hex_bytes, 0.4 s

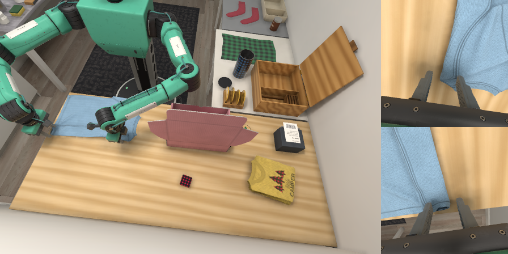R -635 836 385, 1 100 7, -11 7 -99, 44. L -284 836 363, 0 100 7, 11 -7 99, 44. Base. Camera 888, 6 89 46, 100 -7 0

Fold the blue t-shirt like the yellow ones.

7C581B92680080080098F7EA80C9228008008009A8800800800
